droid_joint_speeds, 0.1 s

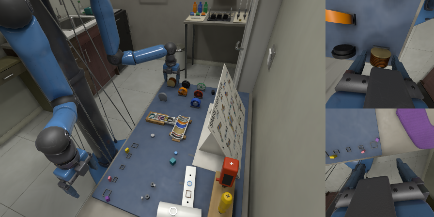R joints 45 -7 122 0 -115 -45, 290 -424 982, 0 0 -100, 0 -100 0, 94. L joints 28 -9 107 0 -98 -120, 348 356 890, 0 0 -100, -100 3 0, 74. Torso joints 806. Base. Camera 691 -586 1566, -31 67 -68, 93 35 -8

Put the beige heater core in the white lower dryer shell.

[0.00, 0.00, 0.00, 0.00, 0.00, 0.00, 0.00, 0.00, 0.00, 0.00, 0.00, 0.00, 0.00, 0.46, 0.000, 0.000, 0.000, 0.00]
